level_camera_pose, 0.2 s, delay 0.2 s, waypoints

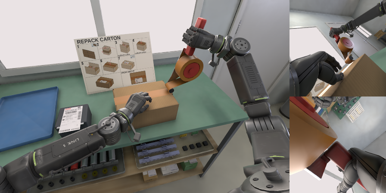R 149 184 576, -58 -11 81, -78 -22 -59, 8, tips -14 4 99, 19 25 66, 5 25 66, -7 23 65, -16 26 67. L 12 404 415, 45 61 65, -35 79 -51, 10, tips 14 -30 103, 18 -52 105, 3 -53 105, -11 -53 102, -23 -55 92. Base. Head -26 41. Camera 1345, 0 66 75, 100 0 0
R537546394442489581422478441008t500500500i500500500m500500500r500500500l500500500 L503601354545561565465579449010t500500500i500500500m500500500r500500500l500500500 B500500500 E500500

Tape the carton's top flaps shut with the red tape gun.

R533549393441493580421486440007t501502500i500500497m499500497r500499494l503498493 L503603354544561565465579449041t494530502l501500500 E500501
